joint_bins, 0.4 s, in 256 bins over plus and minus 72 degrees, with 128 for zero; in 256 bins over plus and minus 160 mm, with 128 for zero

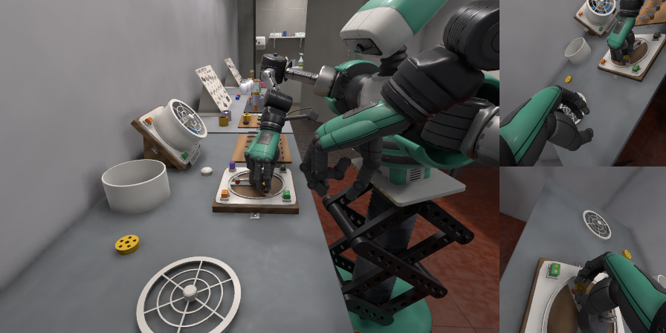R joints 117 30 -103 119 77 -48 40, 418 79 905, -1 1 -100, 53 85 0, 11, tips 12 34 124, 24 59 124, 6 61 124, -9 40 58, -21 40 52. L joints 109 108 -67 125 116 -79 -13, 365 357 1049, 0 -1 -100, -82 58 0, 24, tips 15 -27 124, 24 -67 125, 6 -66 125, -10 -41 66, -21 -39 60. Torso joints 180. Camera 523 656 1237, -9 -90 -43, -99 11 -1

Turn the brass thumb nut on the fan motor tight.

129 125 128 132 115 117 159 0 129 125 130 128 129 128 128 130 129 127 128 128 128 129 127 128 128 128 128 128 128 128 65 128 128 128 128 128 128 128 128 128 128 128 128 128 128 128 128
